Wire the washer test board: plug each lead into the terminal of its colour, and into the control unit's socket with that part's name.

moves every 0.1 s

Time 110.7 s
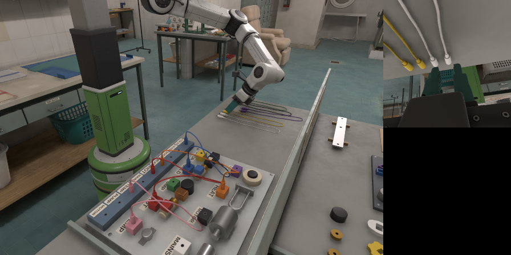C531 R541627493450581531447500415023e549542546

R491507505505500507500
R488509506506500510500
R487511507507500511500
R487513507507500511500
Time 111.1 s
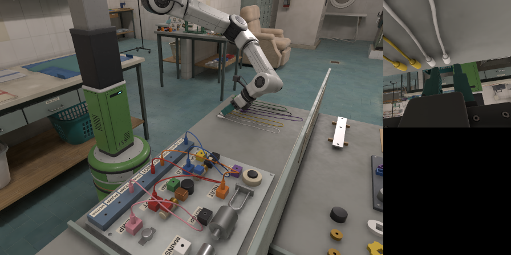C531 R536631496440570538447500415023e549547542

R489515506505501508500
R492515505503501505500
R495512504
R498508501
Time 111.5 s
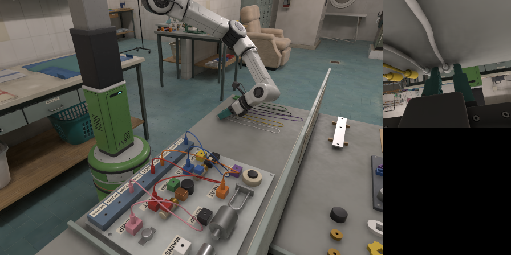C531 R533637498435565541447500415023e548553538

R499504500
hold
R499501500500500500478
hold
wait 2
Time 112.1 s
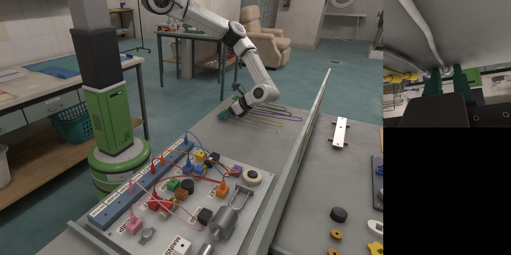C531 R533637498435564541447500415018e547553538

hold
hold
hold
hold
R499496500e502495501
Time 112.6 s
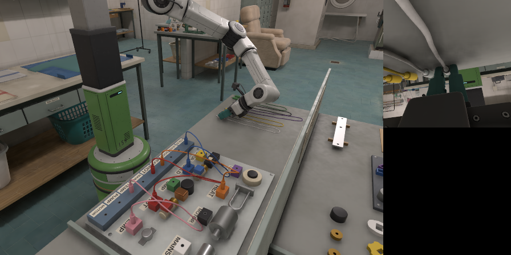C531 R533637497435564541447500415012e547553538

R498489498500500499500e503492503
R495477493498500497500e505485507
R492468487496501494500
R488460480494503491500
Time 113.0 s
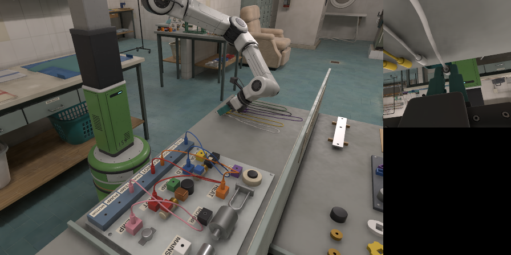C531 R531629495439569540446500416012e549547541

R485457475492503489500
R483458472491503487500
R482460469491503487500e509474496
R479466464490504487500e510479486
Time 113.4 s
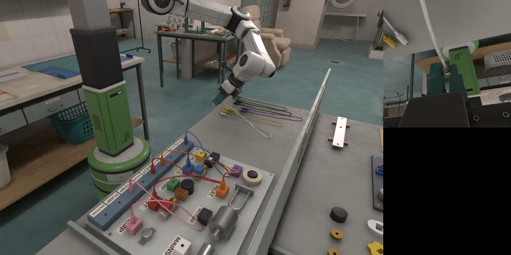C531 R525612483455583533442501419012e552537542

R476473460490504487500e511484477
R473483457490504487500
R471490454490504487500
R470496452489504487500
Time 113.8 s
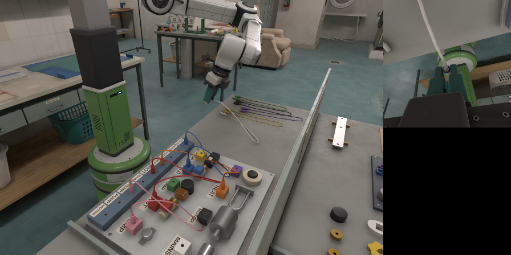C531 R514604466474594523437501422012e557533529

R470499451488504488500
R470501452488504488500e501502442
R470501451489503487500e499499437
R470500451489503487500e493500434
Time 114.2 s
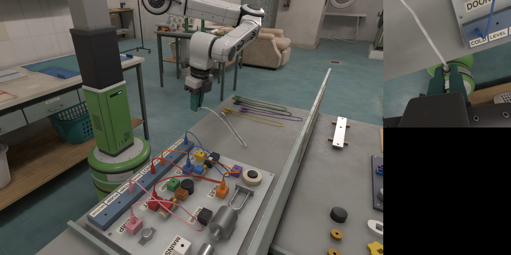C531 R501604445492599508433501426012e557534504

R470500451488504488500e487500434
R470500451488504488500
R470499451488504488500
R469499451487504488500e472499438
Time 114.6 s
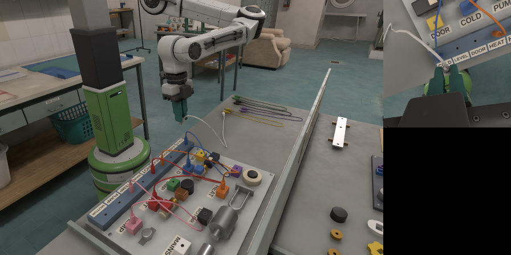C531 R489604425510599491429501429012e550534476

R469499451487504488500e469497441
R469498451487504489500e463497444
R469499451487504489500e461498449
R470502452487504489500e459500454
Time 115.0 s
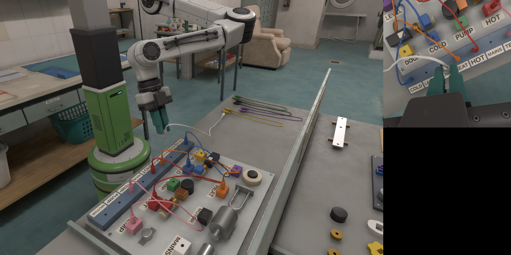C531 R476604404525593472425500433012e535533453

R471507453487504489500e457503459
R474517458487504489500e458508466
R478525465488504490500e461513474
R485531475490503492500e469518484
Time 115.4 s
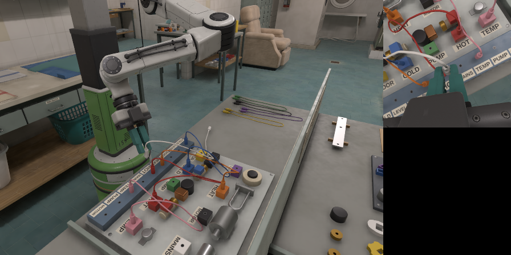C531 R464610386536582455422500437012e518536438

R491530484493502494500e478517491
R496524492
R499514497499501499500
R501506499
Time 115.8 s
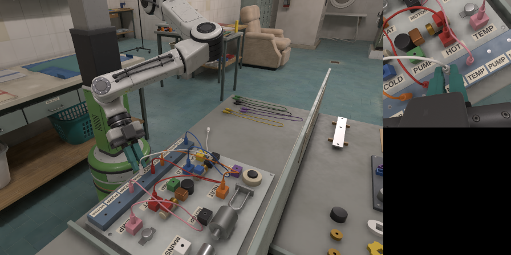C531 R462620381540576449421501439012e511542436

hold
hold
R500500501
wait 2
R500506501
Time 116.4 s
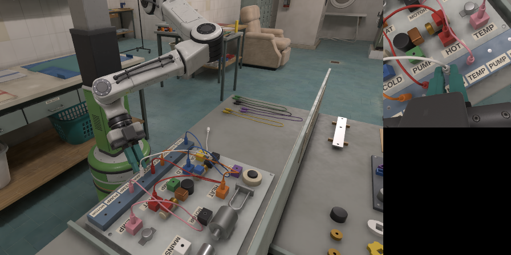C531 R462620381540576449421500439012e511542436

R500511501
R500513501
R500511500500500501500
R500509500
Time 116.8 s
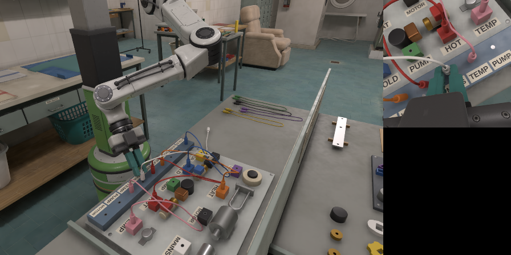C531 R462625382539577449421500439012e510545437

R500508501
R500509501e497502499
R500510501
R500511502
